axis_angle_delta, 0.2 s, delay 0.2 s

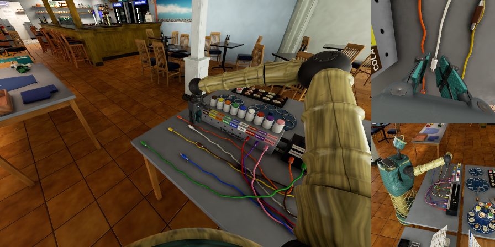R 801 -236 897, -1 0 -100, -41 91 0, 26. Base. Camera 134 -20 1425, 76 -17 -62, -22 -97 0

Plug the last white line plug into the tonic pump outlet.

position: 0.9 0.8 -1.5; rotation: -0.04 -0.04 1.00 5.3
base: 0.0 0.0 0.0
